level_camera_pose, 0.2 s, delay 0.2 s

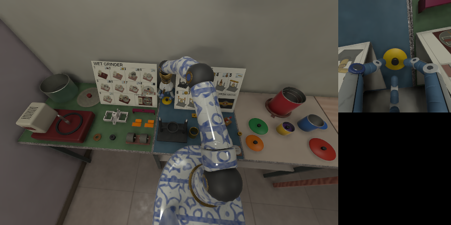R -17 735 597, 1 100 -1, -71 2 70, 46, tips 0 -31 146, 27 16 146, -27 15 146. Base. Head 5 58. Camera 795, 0 85 53, 100 0 0
R496684399501600499429502570046t500500500i500500500m500500500 B500500500 E500500

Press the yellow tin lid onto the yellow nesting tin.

R496690400501600499429501570034t500507500i495497500m506497500
